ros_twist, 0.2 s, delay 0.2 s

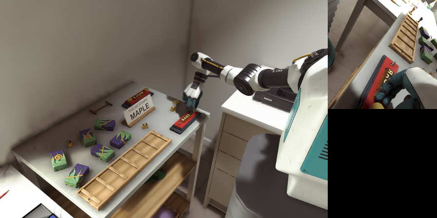R 440 -484 906, 0 1 -100, 16 99 1, 29, tips 15 25 124, 23 69 125, 7 69 125, -10 40 66, -21 39 60. Base. Camera 144 562 1654, 33 -75 -58, -90 -43 4

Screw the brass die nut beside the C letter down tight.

twist: {linear: {x: 0.000, y: 0.000, z: 0.000}, angular: {x: 0.00, y: 0.00, z: 0.00}}
gripper: {position: 0.030}
thumb: {thumb_x: 0.000, thumb_y: 0.000, thumb_z: 0.000}
index: {index_x: 0.000, index_y: 0.000, index_z: 0.000}
middle: {middle_x: 0.000, middle_y: 0.000, middle_z: 0.000}
ring: {ring_x: 0.000, ring_y: 0.000, ring_z: 0.000}
little: {little_x: 0.000, little_y: 0.000, little_z: 0.000}
cmd_vel: {linear: {x: 0.000, y: 0.000}, angular: {z: 0.00}}
